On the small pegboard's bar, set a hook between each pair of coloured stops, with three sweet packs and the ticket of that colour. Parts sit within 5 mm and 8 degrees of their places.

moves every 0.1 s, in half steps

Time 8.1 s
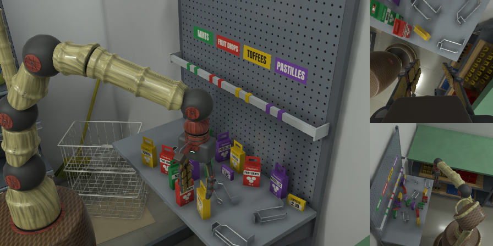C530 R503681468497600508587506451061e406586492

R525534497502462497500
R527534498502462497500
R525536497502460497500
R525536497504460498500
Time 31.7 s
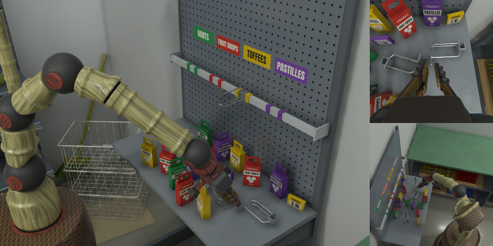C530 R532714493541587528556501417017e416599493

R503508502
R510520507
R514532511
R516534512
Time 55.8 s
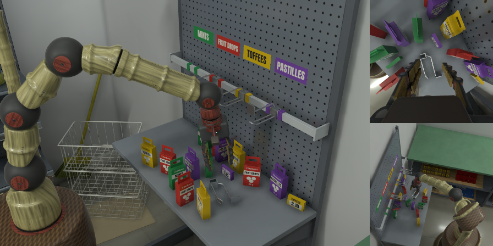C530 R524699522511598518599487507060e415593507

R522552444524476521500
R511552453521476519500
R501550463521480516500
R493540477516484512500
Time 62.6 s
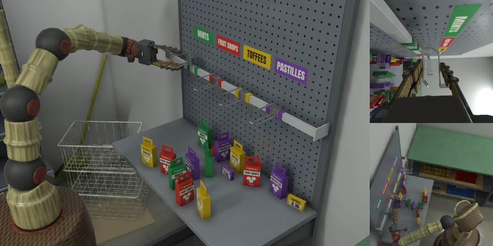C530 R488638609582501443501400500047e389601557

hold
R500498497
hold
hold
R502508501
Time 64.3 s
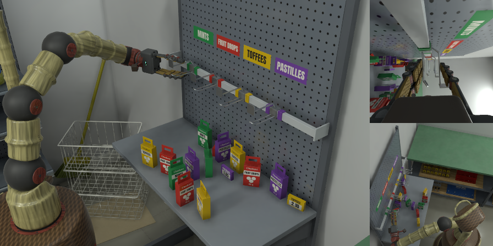C530 R490648611582500443500400501047e392606562

hold
hold
hold
R498498499500500500513
hold
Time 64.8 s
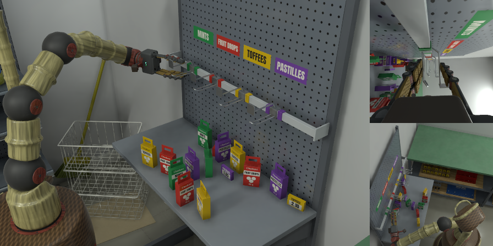C530 R490648611582500443500400501047e392606562

hold
hold
hold
hold
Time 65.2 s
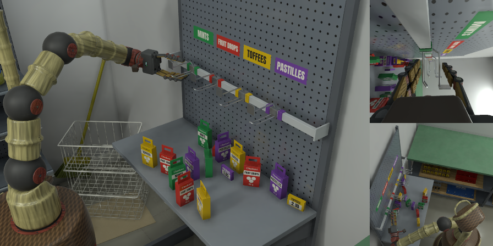C530 R491648611582500443500400501060e393606562

hold
hold
R492496501
R477496510
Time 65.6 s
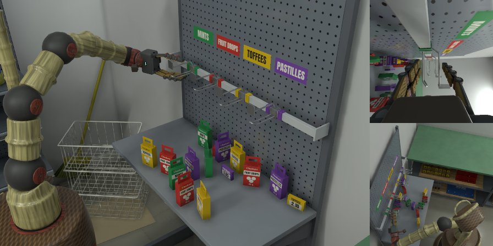C530 R490648611582500443500400501060e392606562

R467496517
R465496519
R462498517504500501513
R452502514513502500500
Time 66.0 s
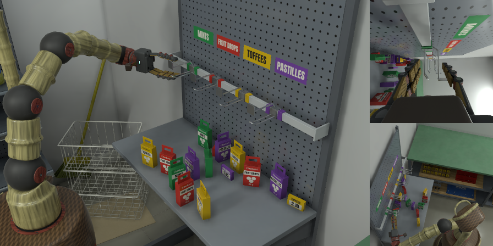C530 R482649616582501443500400499060e390606564

R441504508518504499500
R440510502523506500500
R450512487527508501500
R465514466531512499500
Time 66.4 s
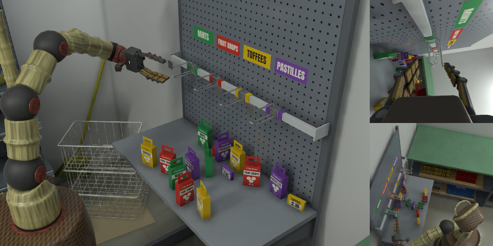C530 R471651615580511441499402482073e385605563

R481514445535514497500
R491518433537516498500
R497518425535518497500
R502518421535520497500
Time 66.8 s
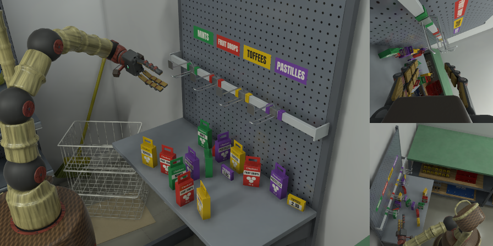C530 R470655601574524437493409458073e384601555

R506516419534522495500
R508516416534524495500
R511516413532526494500
R512518411530526493500
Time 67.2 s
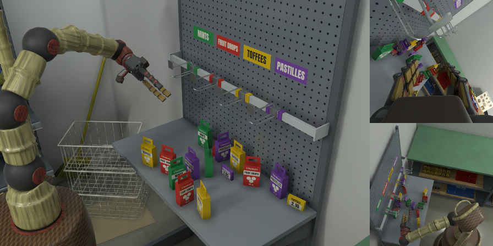C530 R473660584564536432481422440073e385597544

R514518412530528493500
R512518414529528492500
R512520414529526492500
R511524416529526492500
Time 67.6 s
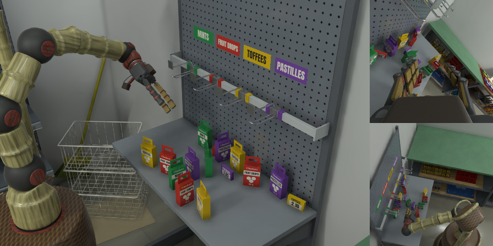C530 R476665566553547430464437431073e385594535

R512524418530526490500
R512528421529526492500
R512530424529526492500
R511530426532526491500
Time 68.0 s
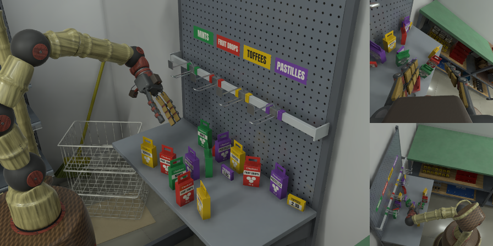C530 R479671550543559432447455428073e384593526

R512532428532524491500
R510534430532524491500
R511536433530524493500
R510536434530524493500
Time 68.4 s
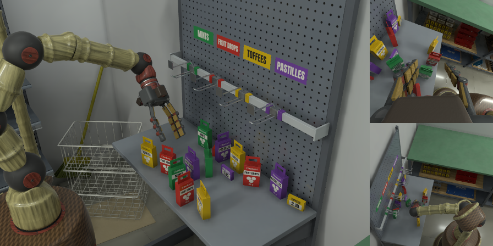C530 R482679536535571439433474431073e382592518

R510538437533522493500
R509540442533522493500
R507538448532520494500
R507534455528518496500
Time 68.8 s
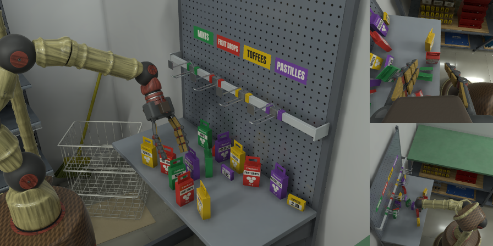C530 R484688525530583452422492438073e379592512

R505526464522514497500
R502516474515510496500
R501506486508504499500
R499500494
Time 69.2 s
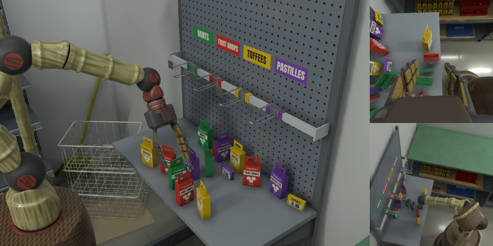C530 R485692521528587459418499443073e377592510

R498498496500500500500
R497498498
hold
R501504496
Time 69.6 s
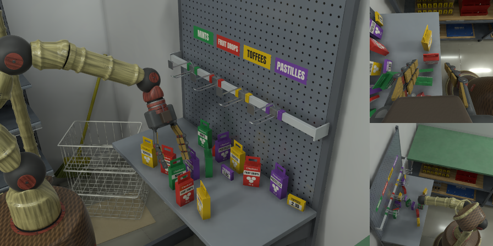C530 R485692521528587459418499443073e377592509

R504516488
R509530482
R511538478
R511540478
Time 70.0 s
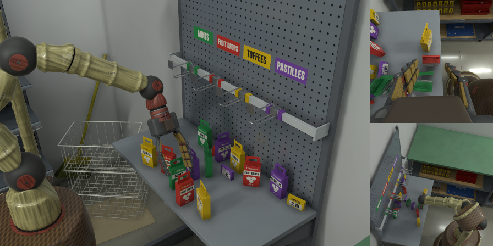C530 R488699517528587458418499443073e380593510

R511538478
R510532480501500498482
R508526483
R504516488
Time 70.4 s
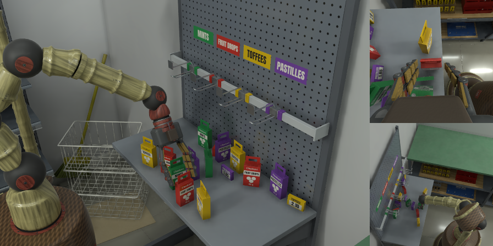C530 R490706514528587459418499443073e384595511

hold
R498498499
hold
hold
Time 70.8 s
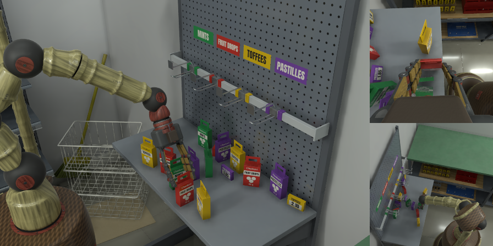C530 R490706514528587459418499443057e384595511

hold
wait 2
R497484500
R495470504500498500500
R498460503500496500500
